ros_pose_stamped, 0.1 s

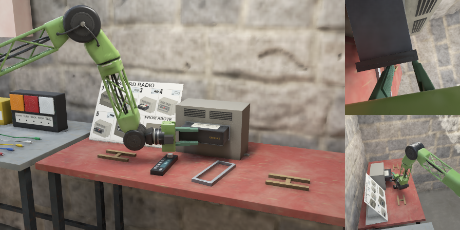R 1020 -397 111, 79 -62 1, -1 1 100, 43. Base. Camera 137 -1453 550, 57 79 -25, 81 -59 -1
pose: {position: {x: 1.0201, y: -0.3968, z: 0.1112}, orientation: {x: 0.633, y: 0.308, z: 0.309, w: 0.639}}
gripper: {position: 0.0427}
base: {forward: 0.0000, left: 0.0000, turn_left: 0.000}

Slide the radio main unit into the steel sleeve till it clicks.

pose: {position: {x: 1.0405, y: -0.3849, z: 0.1117}, orientation: {x: 0.633, y: 0.309, z: 0.310, w: 0.638}}
gripper: {position: 0.0397}
base: {forward: 0.0001, left: -0.0002, turn_left: -0.001}
